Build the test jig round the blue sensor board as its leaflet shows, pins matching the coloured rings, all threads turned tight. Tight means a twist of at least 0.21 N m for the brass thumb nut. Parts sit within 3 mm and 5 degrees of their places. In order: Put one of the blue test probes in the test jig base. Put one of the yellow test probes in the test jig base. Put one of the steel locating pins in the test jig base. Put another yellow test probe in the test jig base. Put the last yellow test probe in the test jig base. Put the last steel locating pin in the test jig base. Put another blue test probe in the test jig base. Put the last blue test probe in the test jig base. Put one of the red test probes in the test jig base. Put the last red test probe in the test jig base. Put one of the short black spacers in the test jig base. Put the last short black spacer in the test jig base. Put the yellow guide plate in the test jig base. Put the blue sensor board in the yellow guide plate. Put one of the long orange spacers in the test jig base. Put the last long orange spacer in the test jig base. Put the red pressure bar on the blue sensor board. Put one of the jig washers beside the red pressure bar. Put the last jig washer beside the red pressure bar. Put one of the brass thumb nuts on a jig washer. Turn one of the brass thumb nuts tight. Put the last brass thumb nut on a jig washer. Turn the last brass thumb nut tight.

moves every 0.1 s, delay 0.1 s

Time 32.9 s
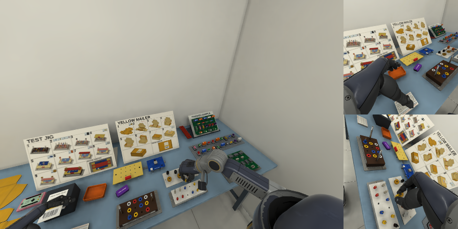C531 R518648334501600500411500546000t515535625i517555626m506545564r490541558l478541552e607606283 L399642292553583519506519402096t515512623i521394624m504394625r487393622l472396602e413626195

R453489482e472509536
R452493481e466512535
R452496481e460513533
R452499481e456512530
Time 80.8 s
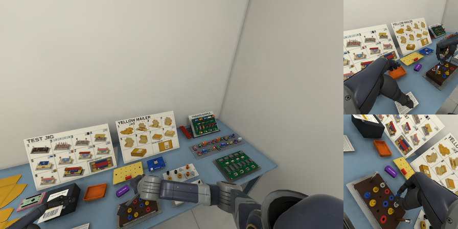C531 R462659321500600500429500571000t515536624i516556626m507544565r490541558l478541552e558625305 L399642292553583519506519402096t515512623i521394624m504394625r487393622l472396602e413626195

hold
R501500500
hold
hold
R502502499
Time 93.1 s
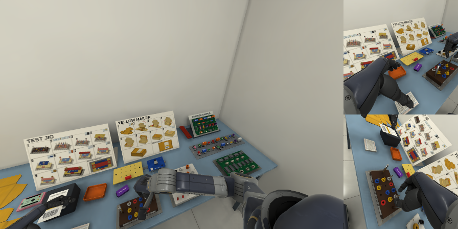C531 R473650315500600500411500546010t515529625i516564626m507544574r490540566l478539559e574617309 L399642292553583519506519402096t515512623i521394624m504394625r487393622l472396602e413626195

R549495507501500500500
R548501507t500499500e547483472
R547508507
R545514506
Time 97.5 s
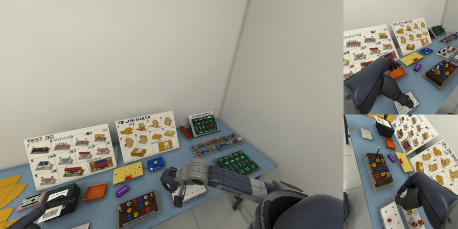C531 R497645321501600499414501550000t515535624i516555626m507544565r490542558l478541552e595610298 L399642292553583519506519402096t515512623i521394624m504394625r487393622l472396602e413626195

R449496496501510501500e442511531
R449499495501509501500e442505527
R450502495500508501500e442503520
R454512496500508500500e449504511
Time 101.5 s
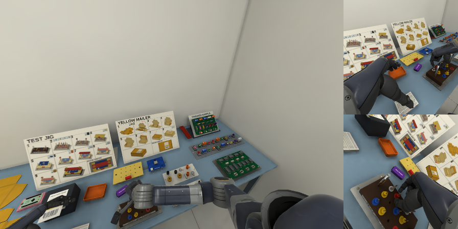C531 R456667319500600500429500571010t515529624i515563625m507544570r490541562l478540557e553623308 L399642292553583519506519402096t515512623i521394624m504394625r487393622l472396602e413626195

R501486499m500500502r500500502l500500501e498495506
R503477499m500500502e498492509
R505468499m500500502r500499501e498490510
R514464501500499500500r500499501e507490509
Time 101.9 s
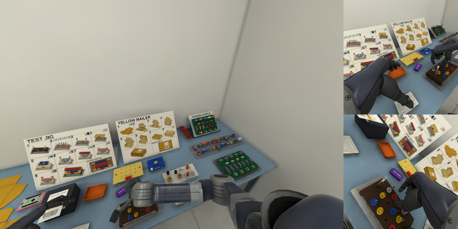C531 R456661318500600500429500571009t515530624i515564625m506544572r490541565l479539559e553621311 L399642292553583519506519402096t515512623i521394624m504394625r487393622l472396602e413626195

R528466502500496500500m500500501e522491506
R541475503500494500500m500499501e538494499
R548487504500493500500e550496489
R552496504500492500500m500500501e556495481
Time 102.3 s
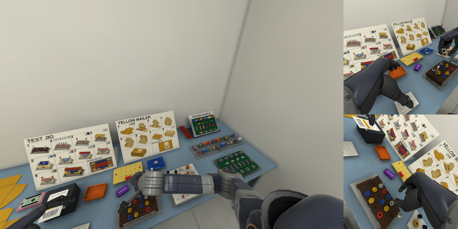C531 R467647319500600500426500567009t515530624i515564625m506544574r490540566l479539559e563617313 L399642292553583519506519402096t515512623i521394624m504394625r487393622l472396602e414626195

R553499504500492500500e558490476
R552501503499492499500t500499500i500501500e557484474
R552502504499492499500e555478470
R552506505500492500500e553473466
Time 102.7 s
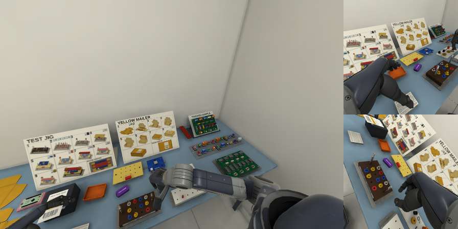C531 R489647321500600500418500557009t515530624i515564625m506544574r490540566l479539559e588613302 L399642292553583519506519402096t515512623i521394624m504394625r487393622l472396602e413626195

R551510504500491500500
R546516503500492500500
R536523503
R523526502
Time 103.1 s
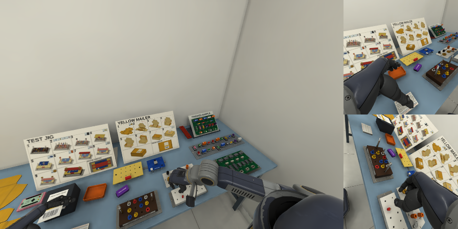C531 R511651323499600500411499546010t515529624i515565625m506544575r490540566l479539559e608601287 L399642292553583519506519402096t515512623i521394624m504394625r487393622l472396602e413626195

R511522501
R503515500500500499500
hold
hold
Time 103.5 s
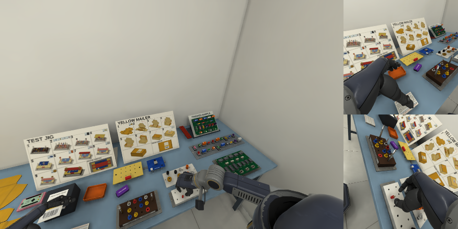C531 R517661324500600500411500546010t515529624i515565625m506544575r490540566l479539559e611600281 L399642292553583519506519402096t515512623i521394624m504394625r487393622l472396602e413626195

hold
hold
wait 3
R500509499
R500517499t500504500i500497500
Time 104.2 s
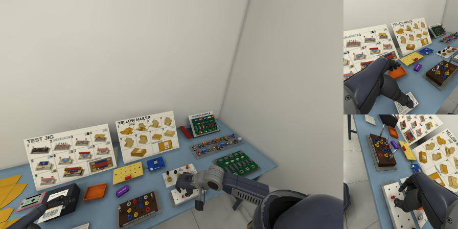C531 R517661324500600500411500546010t515529624i515565625m506544575r490540566l479539559e611600281 L399642292553583519506519402096t515512623i521394624m504394625r487393622l472396602e413626195

R500518500t500505500i500496500
R500515499t500505500i500496500
R501508499t500505500i500496500
R501502499t500504500i501496500
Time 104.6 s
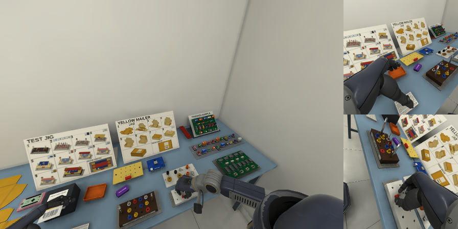C531 R517668324500600500411500546004t515533624i515561625m506544575r490540566l479539559e610603280 L399642292553583519506519402096t515512623i521394624m504394625r487393622l472396602e413626195

Rt500504500i501496500
Rt500505500i501495500
Rt500503499i500497499m500500499
Rt501507497i501494497m500500497r500500497l500500498
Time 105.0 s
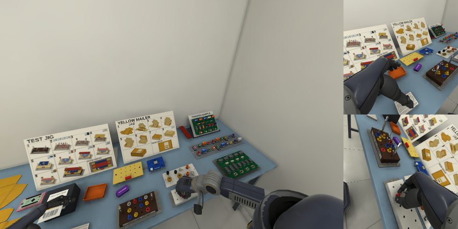C531 R517669324500600500411500546000t515536625i516558626m506544575r490540566l479539559e609604280 L399642292553583519506519402096t515512623i521394624m504394625r487393622l472396602e413626195

Rl501500497
Rt501509497i501492498m500500497r500500497
R500499499m500500497r500500497l501501497
R500493499m500500497
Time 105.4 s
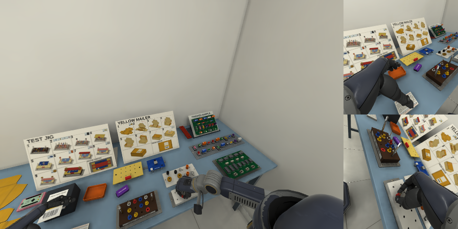C531 R517669324500600500411500546000t515537624i516558625m506544572r491540563l479539557e609604280 L399642292553583519506519402096t515512623i521394624m504394625r487393622l472396602e413626195

R500486500m500500497r500500497l500500498
R500483499m500500497l500500498
R499482498
R490480496m500500497r499501498l500501499
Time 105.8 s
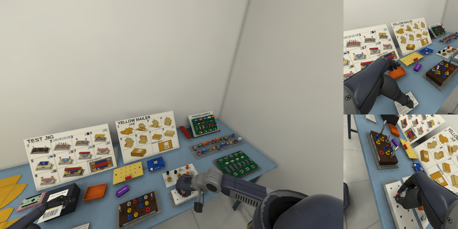C531 R517664324500600500411500546000t515537624i516558626m507544568r491540560l479540554e610602281 L399642292553583519506519402096t515512623i521394624m504394625r487393622l472396602e413626195

R481479493500499500500
R477484492500492500500
R477491492500485500500
R476495492500483500500r500502499l500501499
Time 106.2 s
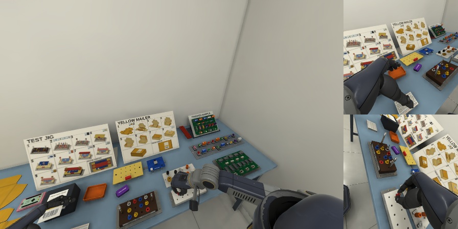C531 R510656322500600500409500541000t515537624i516558626m507544565r490541558l478541553e607602287 L399642292553583519506519402096t515512623i521394624m504394625r487393622l472396602e413626196

R473496490500482500500
R470498489500482500500
R467499488500482501500
R467500488500482501500
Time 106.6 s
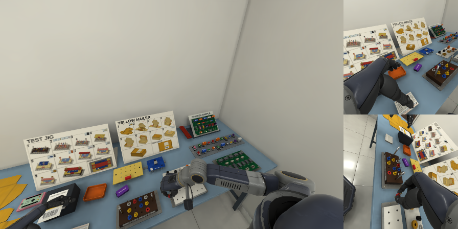C531 R497655318501600500401501515000t515537624i516558626m507544565r490542557l478542552e599601302 L399642292553583519506519402096t515512623i521394624m504394625r487393622l472396602e413626195

R469501489500483500500
R473502490500483500500
R475503491500483501500
R475505492500487501500e472499518
